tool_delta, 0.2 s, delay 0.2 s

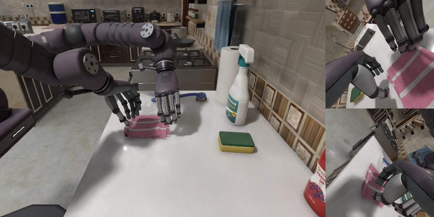R -116 334 563, 35 94 2, 13 -7 99, 21, tips 15 23 140, 21 59 141, 4 59 141, -13 60 136, -27 63 121. L 14 342 582, 19 98 -9, 14 7 99, 44, tips 15 -10 140, 21 -69 141, 4 -70 141, -12 -70 136, -27 -72 120. Camera 1306, 0 47 88, 100 1 0

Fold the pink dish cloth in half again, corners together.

R495502522498500502488t500503500i500500500m500500500r500499500l500500500 L504477518513496530491t500498500i500504500m500505500r500505500l500504500
